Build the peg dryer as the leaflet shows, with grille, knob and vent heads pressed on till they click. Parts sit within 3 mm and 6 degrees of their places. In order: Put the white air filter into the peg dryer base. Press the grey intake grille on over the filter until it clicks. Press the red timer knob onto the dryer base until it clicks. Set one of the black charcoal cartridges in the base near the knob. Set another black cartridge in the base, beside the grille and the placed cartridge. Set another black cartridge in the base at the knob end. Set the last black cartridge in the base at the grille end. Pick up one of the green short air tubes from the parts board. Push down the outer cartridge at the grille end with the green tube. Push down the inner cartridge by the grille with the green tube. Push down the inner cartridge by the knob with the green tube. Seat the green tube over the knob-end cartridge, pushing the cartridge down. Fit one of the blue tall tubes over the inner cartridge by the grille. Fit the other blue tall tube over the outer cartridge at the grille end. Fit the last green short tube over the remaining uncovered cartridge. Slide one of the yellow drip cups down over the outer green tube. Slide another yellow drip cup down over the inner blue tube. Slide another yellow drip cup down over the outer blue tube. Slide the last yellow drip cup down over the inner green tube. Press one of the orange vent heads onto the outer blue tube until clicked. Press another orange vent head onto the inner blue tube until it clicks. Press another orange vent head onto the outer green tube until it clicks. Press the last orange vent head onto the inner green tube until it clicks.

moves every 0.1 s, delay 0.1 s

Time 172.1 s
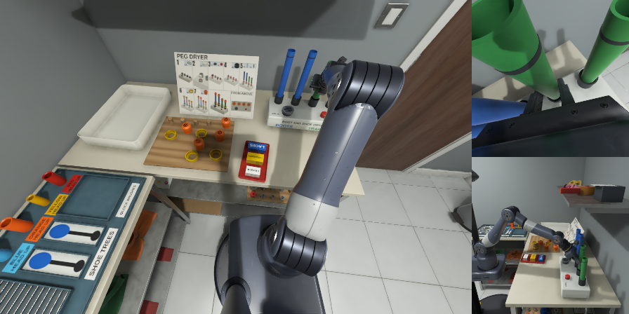C556 R602622430524571566594501465031e559549319 E500556

R500505499
R500506499
R500509498
R499511498
R499510498
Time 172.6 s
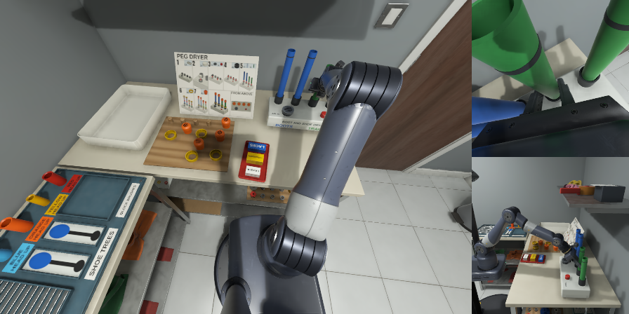C556 R602626430524571566594501465031e560550320 E500556

R500508498
R500505498
hold
hold
R500500498499500500540
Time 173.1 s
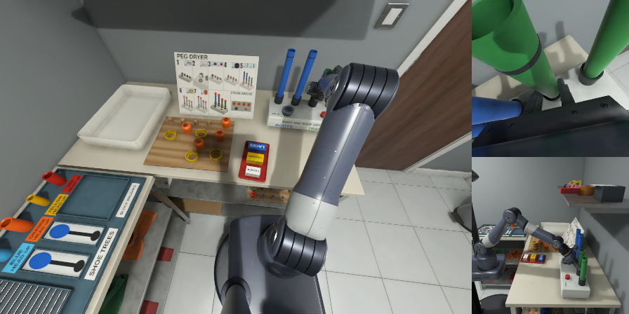C556 R602630430524571566594501465031e560552321 E500556

R500500498499500500540
R500499499500500500536
hold
hold
hold
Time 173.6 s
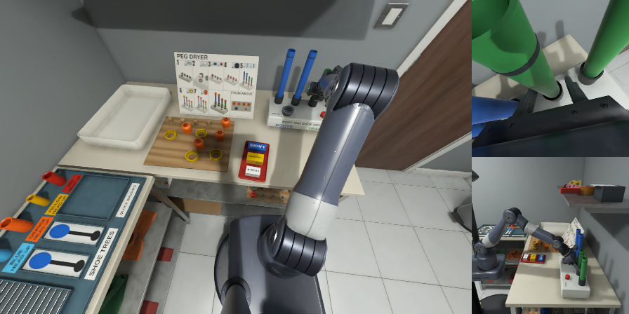C556 R602630430524571566594500465068e560552321 E500556

hold
hold
R496494490
R491490479
R483489472
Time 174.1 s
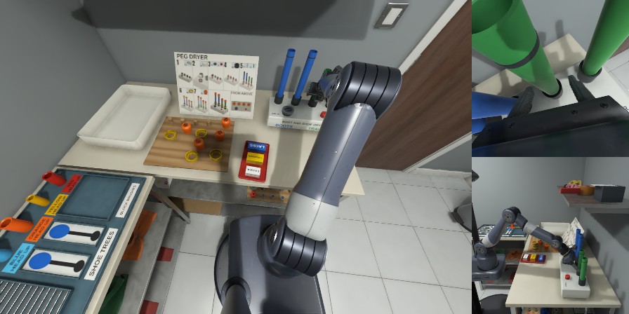C556 R600628426524571566594500465072e559548317 E500556

R475493470500499500500
R466497469500497500500
R459500468501495500500
R455503468501494500500
R455504469501493500500
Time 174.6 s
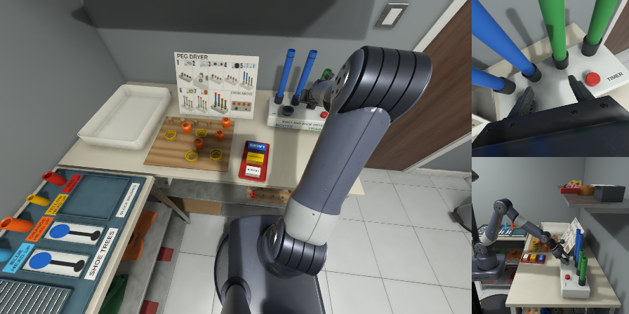C556 R581627409520570568596501471072e550537304 E500556

R454505470500493500500
R453506471500492500500
R453506472501491500500
R454507472501491500500
R452507471501491500500
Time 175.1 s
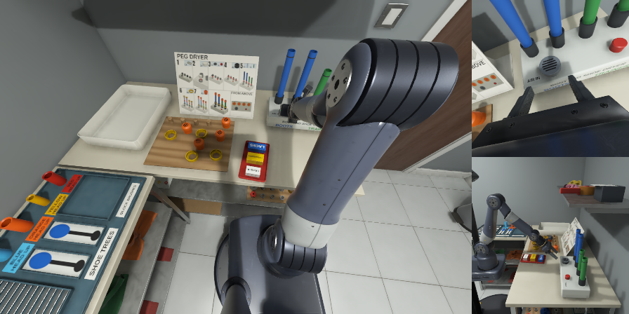C556 R556631394510569572599500486072e542531293 E500556

R451507472501490500500
R450507472501489500500
R451507473502488500500
R450508473502488500500
R450508472501487501500
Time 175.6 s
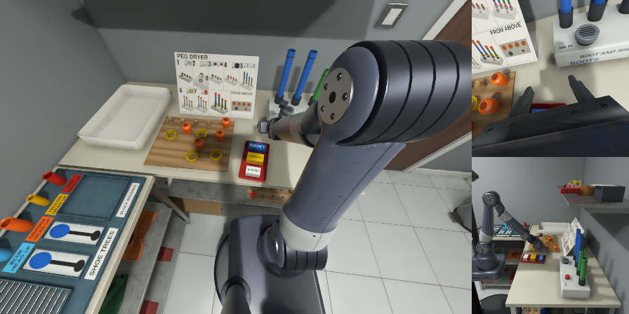C556 R530635378496567575600499506072e536528285 E500556

R450508473501487501500
R449508472501486501500
R449508472501485501500
R450508472501485501500
R450509472501485500500
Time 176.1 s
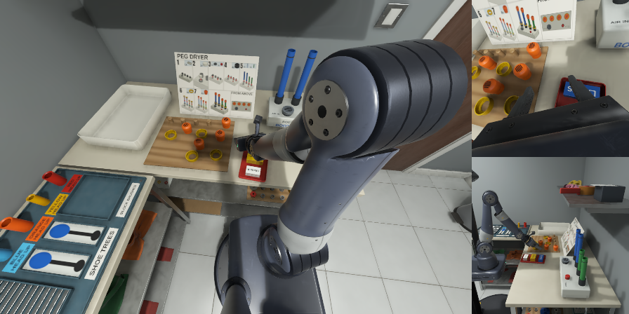C556 R503640363476565572595500532072e530528283 E500556

R453509474500486500500
R460507478500487501500
R466506481500489501500
R475504486500492501500
R482503490500494501500
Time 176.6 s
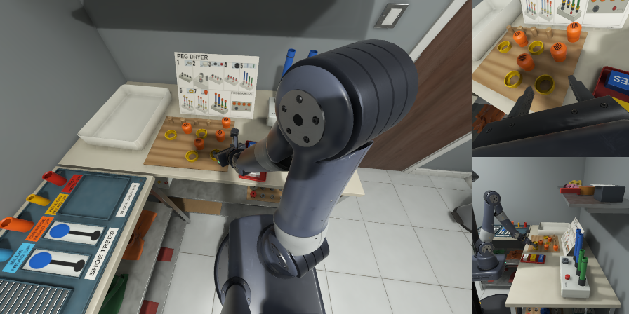C556 R484643352462564566587500550072e525529284 E500556

R492501495
hold
hold
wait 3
R501500501
hold
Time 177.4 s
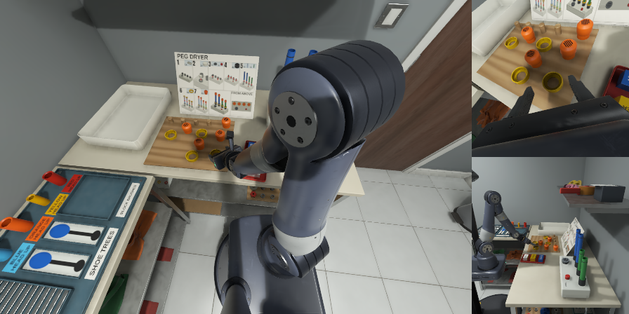C556 R481644351459564565585500553072e523529284 E500556

hold
R501500500
hold
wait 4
R497509505
R494519510
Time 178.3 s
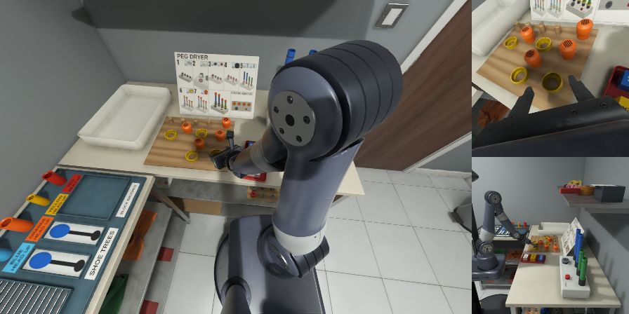C556 R481644351459564565585500553072e523529285 E500556

R491524513
R491523513
R493519511
R496514508
R499507503
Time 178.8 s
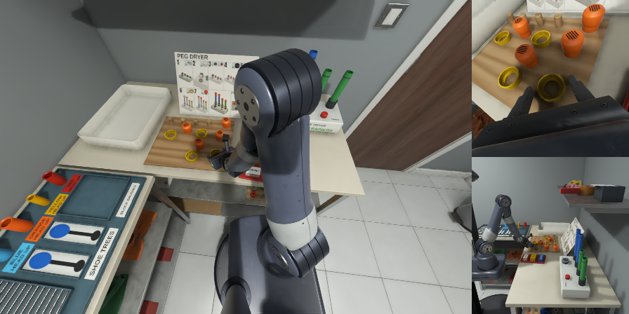C556 R476657358459564565585500553072e512538301 E500556

R500502501
hold
hold
R501499499500500500495
hold
R501499499500500500495
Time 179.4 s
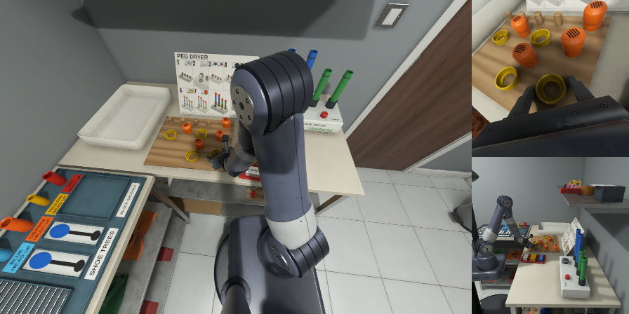C556 R476658358459564565585500553067e512539302 E500556

R501500500500500500495
R501500500500500500495
R501499500500500500495
R501499499500500500495
R501499499500500500495
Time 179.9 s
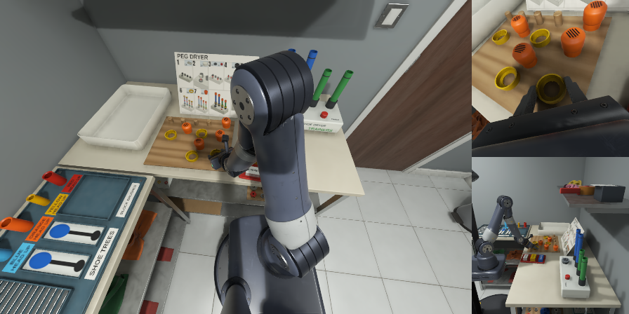C556 R476658359459564565585500553057e512539302 E500556

hold
R500500500500500500495
hold
hold
hold
R503490500
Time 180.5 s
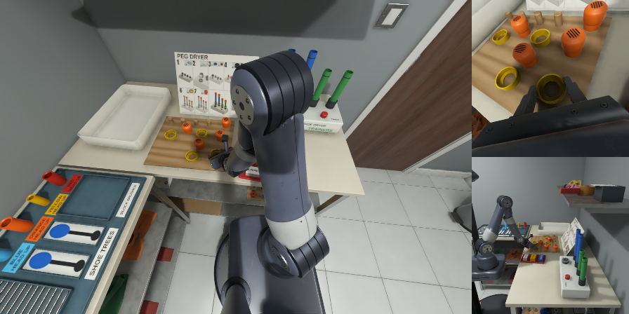C556 R476658359459564565585500553056e512539302 E500556

R507480501
R518474505501502500500
R530473510501505500500
R540473514500509500500
R547474516500512500500
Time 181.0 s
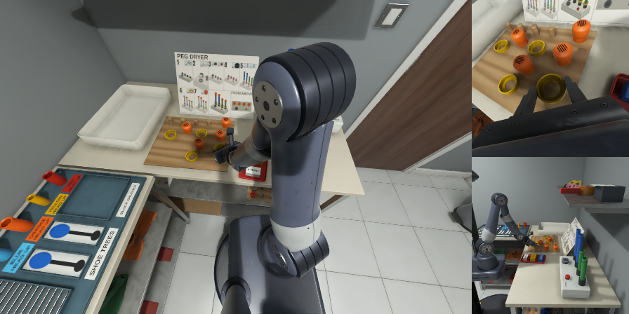C556 R485646362462564567587500549056e524531290 E500556

R550476516500514500500
R550477516500515500500
R551478517500515500500
R552479518500515499500
R552479518500515499500
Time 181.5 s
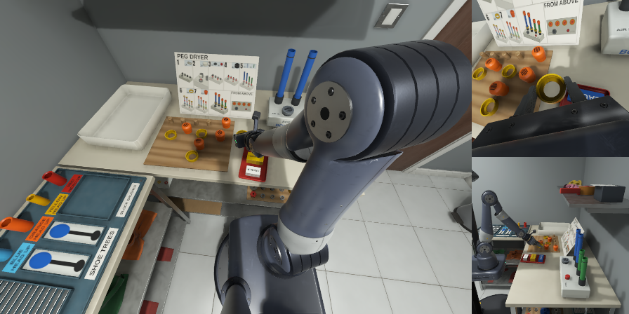C556 R509635370479564574596500527056e533527281 E500556

R552479518500515500500
R553479519501514500500
R553479519501513500500
R553479520500513500500
R553479521500513500500
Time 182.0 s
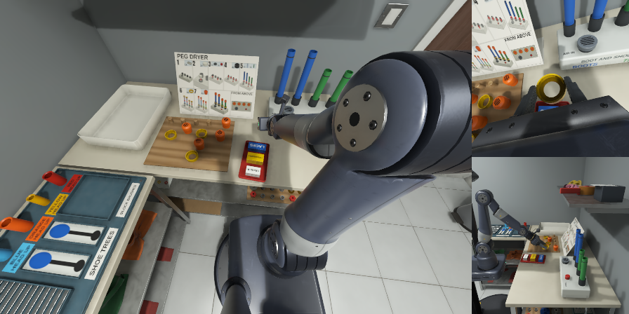C556 R539623380501564577600500499056e538526275 E500556

R552480521500512500500
R551479522500511500500
R549479523500510500500
R549479523501510500500
R548479523501509499500
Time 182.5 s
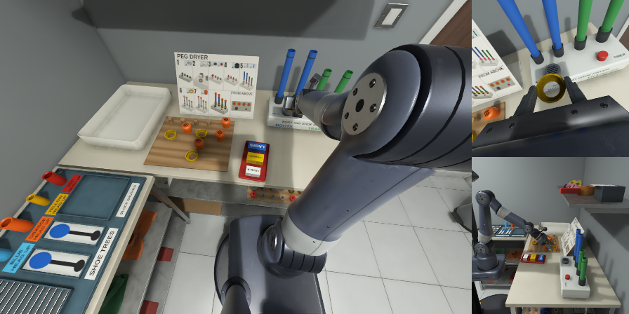C556 R563612391515565575598500480056e541527279 E500556

R546480524500508499500
R546480525500507500500
R545480525500507500500
R544479526501506500500
R543480526501506500500
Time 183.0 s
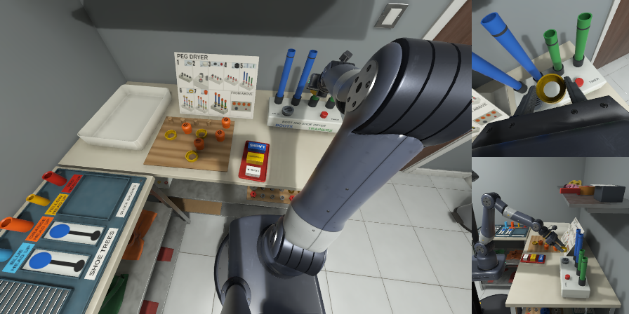C556 R588601404526564572594500466056e547530289 E500556

R543481526500505500500
R540483525500505499500
R539484524501505499500
R536486522501504500500
R534490519500503500500
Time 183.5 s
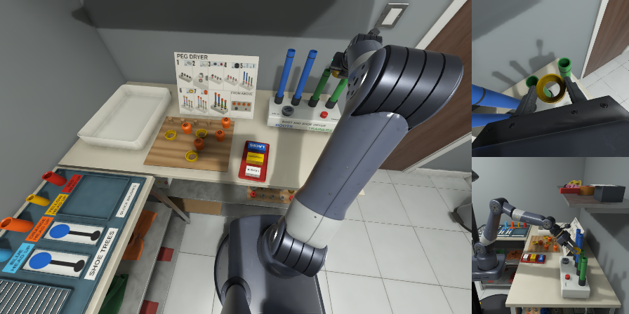C556 R613591420533564569590500456056e559540306 E500556

R529494517500502500500
R520500512
R512504507501501499500
R505503503
hold
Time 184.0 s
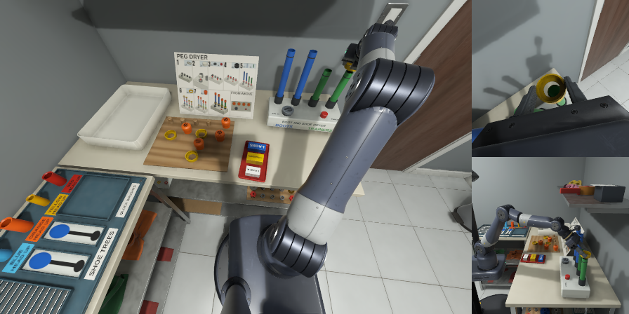C556 R624590427536564568589500454056e564546313 E500556

hold
hold
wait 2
R499498498
hold
hold
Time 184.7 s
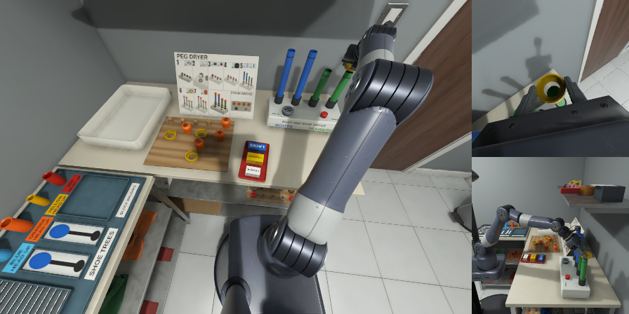C556 R624590427536564568589500453056e564546313 E500556

hold
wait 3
R500505497
R500509496
R500508497
R500506499
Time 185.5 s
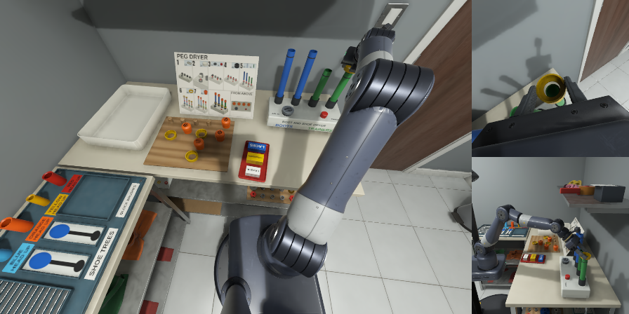C556 R624593426536564568589500453056e564546312 E500556

R500506499
R499507499
R499510499
R500516499
R500523499
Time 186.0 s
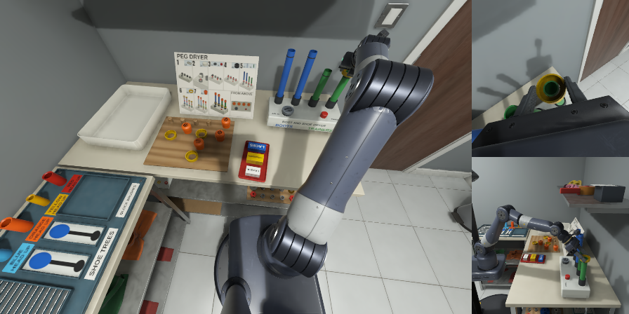C556 R624597426536564568589500453056e564546313 E500556

R500528499
R499531499
R499532499
R500531499
R500530499
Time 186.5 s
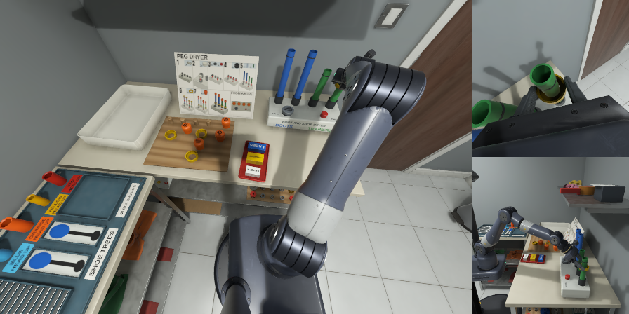C556 R624613426536564568589500453056e566549316 E500556

R500530499
R499526499
R499519499
R500513499
R500506499
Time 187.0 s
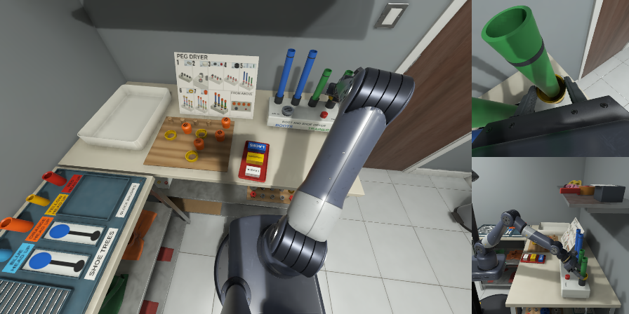C556 R624628427536564568589500453056e568554320 E500556

R500501499
hold
hold
R500499499500500500516
hold
hold
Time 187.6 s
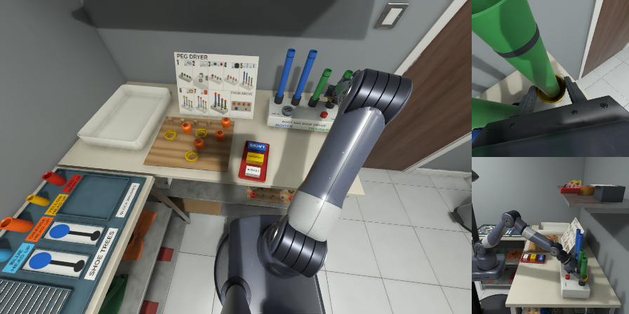C556 R624630427536564568589500454060e568554320 E500556

hold
hold
hold
R495494490
R489490480
R481489475
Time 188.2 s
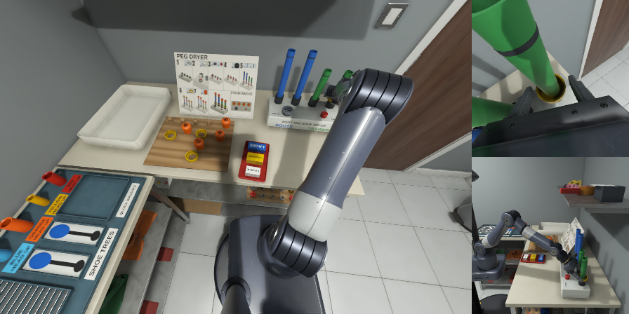C556 R623628424536564568589500453072e566550317 E500556

R474494475500499500500
R466498474500497500500
R460500473501495500500
R455502472501494500500
R453504472501494500500
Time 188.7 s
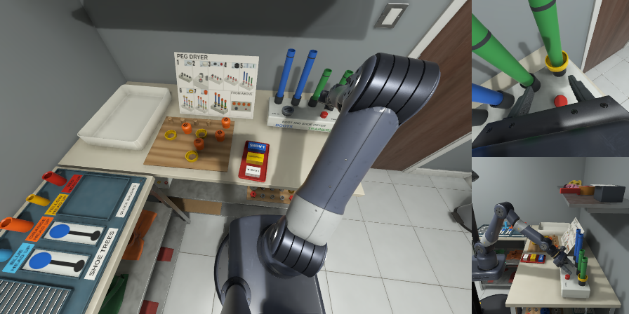C556 R608627412533563570590500457072e559541308 E500556

R452506473501494500500
R452506474501493499500
R451506475501492500500
R450506475501492500500
R449507475502492500500
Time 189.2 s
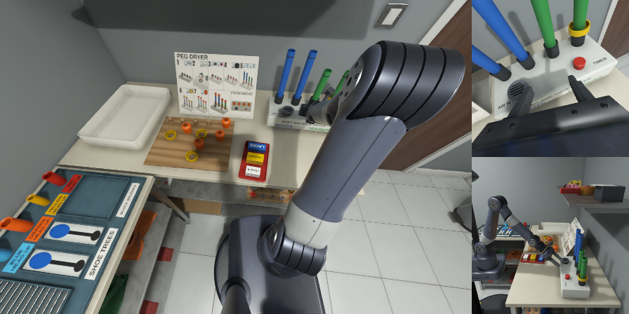C556 R582630397525561575595500469072e549533297 E500556

R451507476502493500500
R450508476502493500500
R450508476502492500500
R450508476501491500500
R450508476501490500500
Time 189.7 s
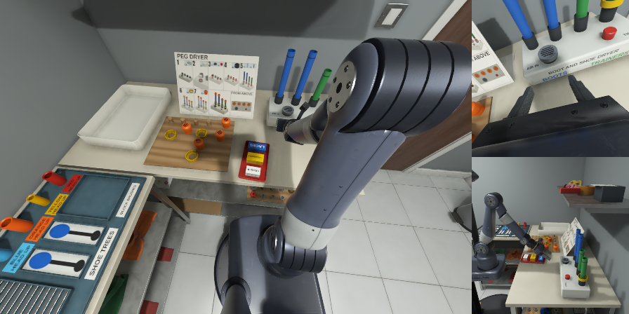C556 R555634384514558580598500482072e541530290 E500556

R450508476502489500500
R449508476502488500500
R449508476502488500500
R449508476502487501500
R450509476501487501500
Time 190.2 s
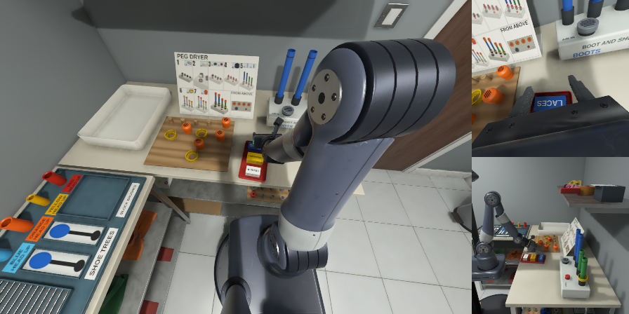C556 R527639370498556583600499502072e533529288 E500556

R449509476501486501500
R449509477501485500500
R452508478501486500500
R458507480501488501500
R465506484501489501500
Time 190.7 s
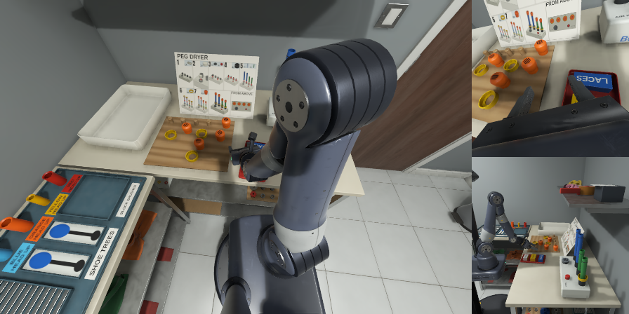C556 R500643357477554581596499527072e523531290 E500556

R474505488500491501500
R483503492500494501500
R491501495
hold
hold
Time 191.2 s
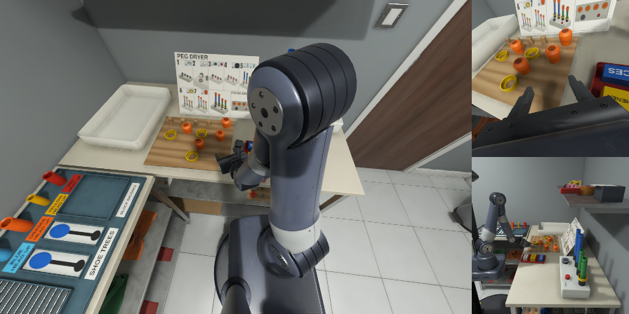C556 R488646351466553578592500540072e517533291 E500556

hold
hold
hold
R502500501
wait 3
B499504500
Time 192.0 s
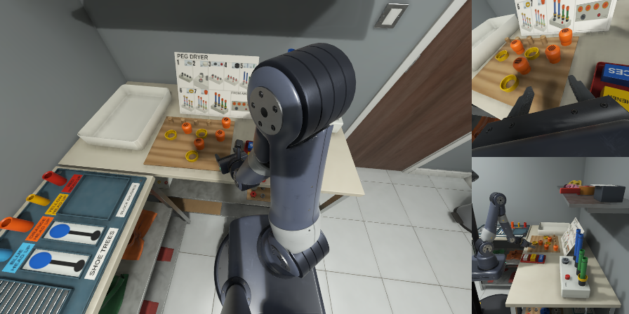C556 R488646352466553578592500540072e517533291 E500556

B498515500
B496530500
B495544500
B494552500
B494553499
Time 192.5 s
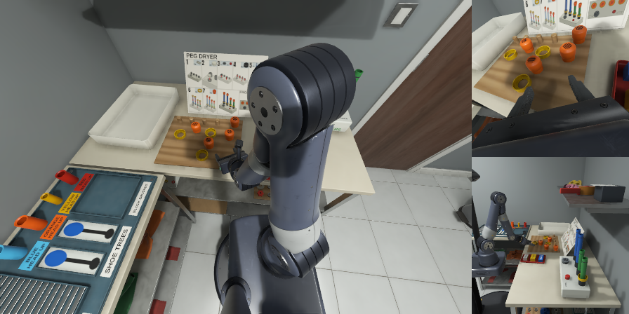C556 R488646352466553578592500540072e520533292 E500556

B494549499
B495540500
B496527500
hold
hold
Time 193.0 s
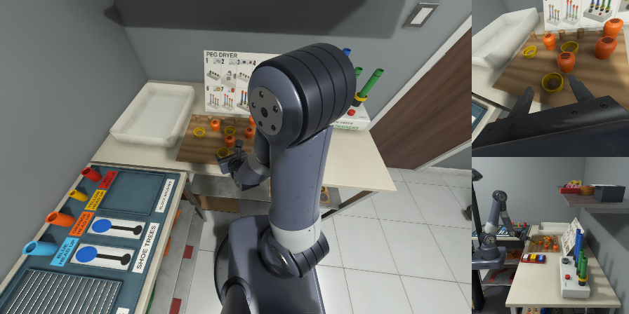C556 R489646352466553578592500540072e519532292 E500556

hold
hold
hold
hold
hold
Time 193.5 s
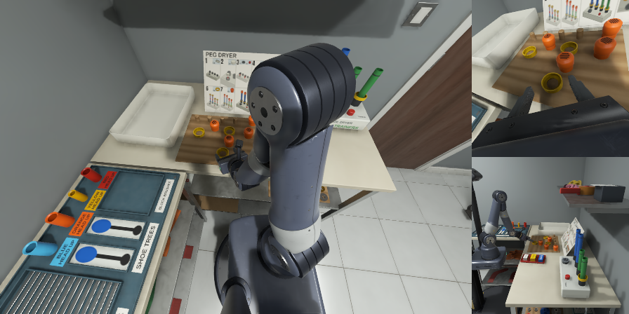C556 R488646352466553578592500540072e517533291 E500556

R497508506
R494517513
R492521518
R492520517
R494517514
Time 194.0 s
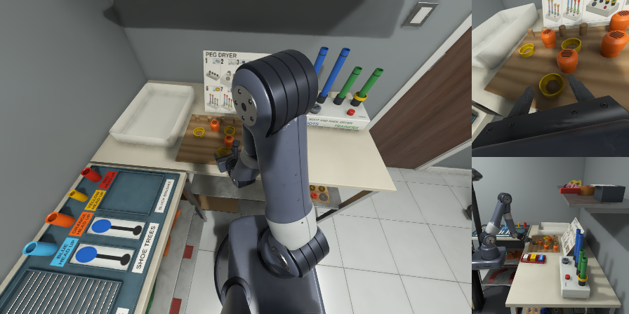C556 R485653358466553578592500540072e512538300 E500556

R496512510
R498505504
R500501501
hold
hold
R500499499500500500495
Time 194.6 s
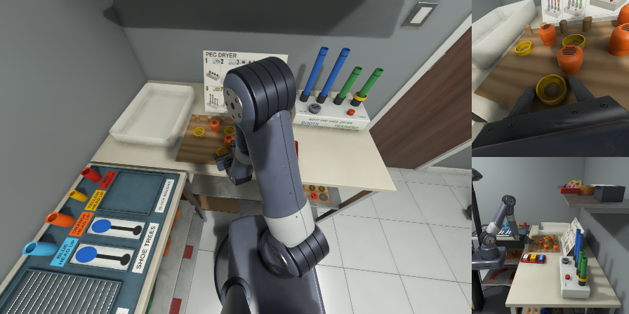C556 R483658361466553578592500540072e508543307 E500556

hold
hold
R501500500500500500495
hold
R501500499500500500495
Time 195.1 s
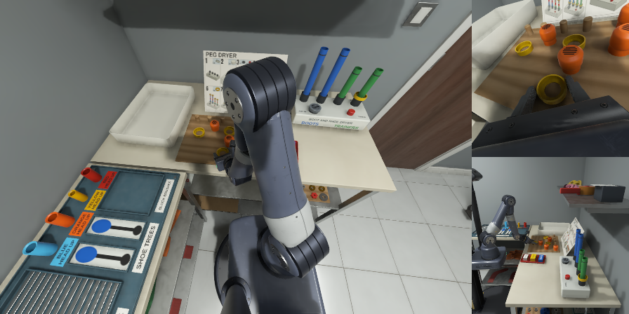C556 R483658361466553578592500540062e508543307 E500556

R501499499
R501499500500500500495
R501499500
R501499500500500500495
hold
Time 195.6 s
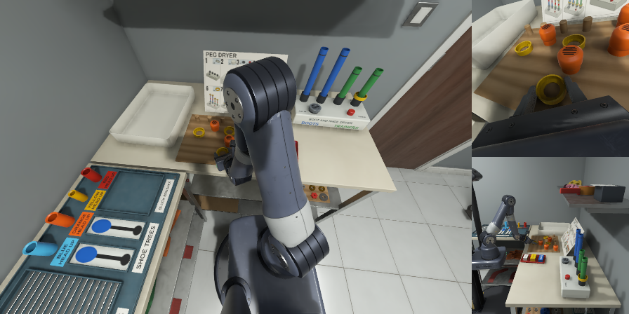C556 R483657361466553578592500540057e508543307 E500556

R501500499
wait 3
R501488500
R502476501
R507468503500501500500
R513466506500502500500
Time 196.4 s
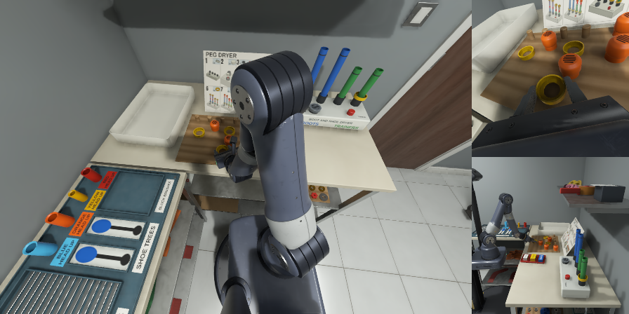C556 R484649362467553578592500539057e515536299 E500556

R521464511500504500500
R528463515500506500500
R535462518500508500500
R538464520500509500500
R541467521500509500500
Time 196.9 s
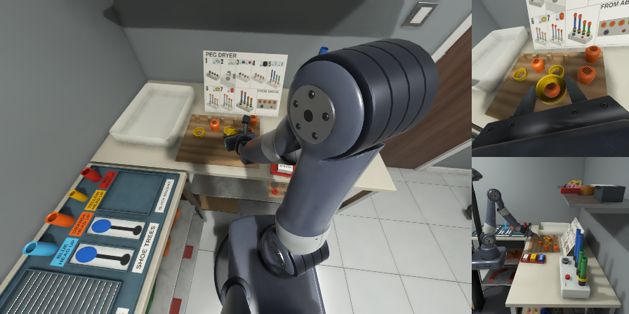C556 R498631369475553581595500530057e528528283 E500556

R542469522500509500500
R544470523501509500500
R544472523501508501500
R545474524500509500500
R547475524500511499500
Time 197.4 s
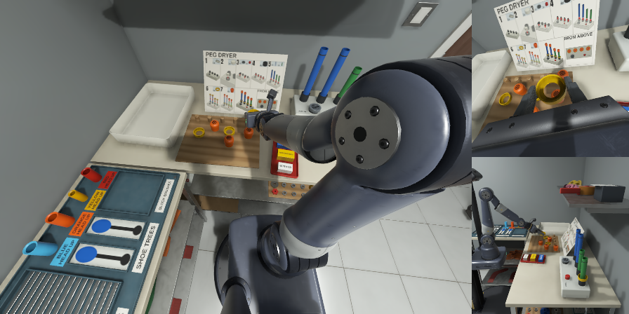C556 R523614383489553584599500513057e536526272 E500556

R548475524500512500500
R548475524500512500500
R548477523500511500500
R549477523500512500500
R549477524500513500500
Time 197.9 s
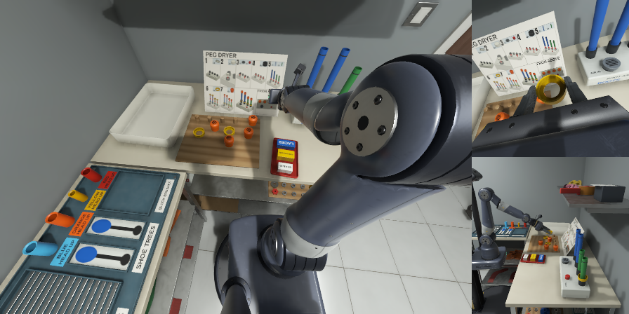C556 R545602394506553584600500493057e538526273 E500556

R549478524501513499500
R549478524501513499500
R548478524500513500500
R547478525500512500500
R546479525500511500500
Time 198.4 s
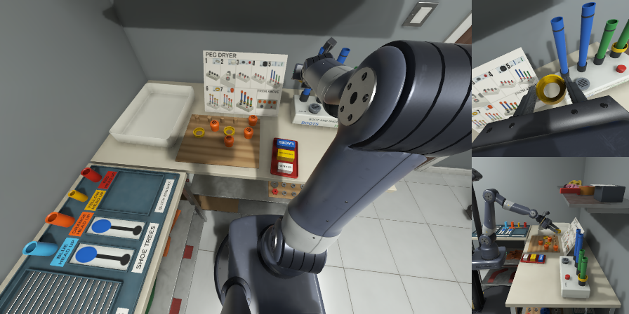C556 R574589409528553580594500467057e542528285 E500556

R545479525501510500500
R545479525501510499500
R545480526500509499500
R543481527500508500500
R541484526501507500500
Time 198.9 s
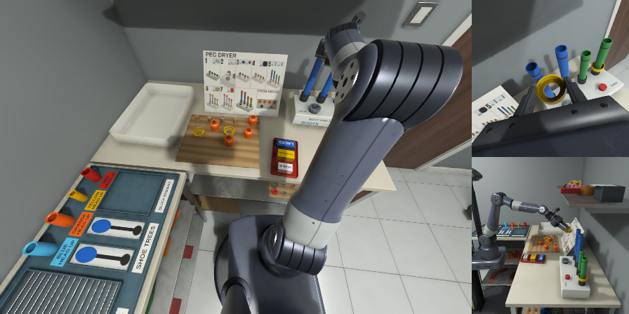C556 R596579422540553574588500452057e548533297 E500556

R536486525501506499500
R530489524501505499500
R525492522500503500500
R518496517
R511498513
